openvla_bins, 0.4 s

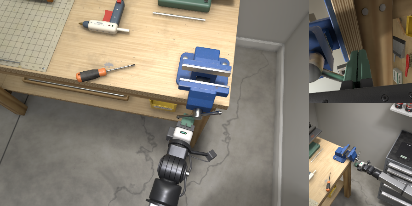R 111 52 842, 33 -74 58, -3 61 79, 0. Camera 790, -3 -37 -93

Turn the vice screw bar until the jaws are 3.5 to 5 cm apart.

93 107 92 128 128 128 14
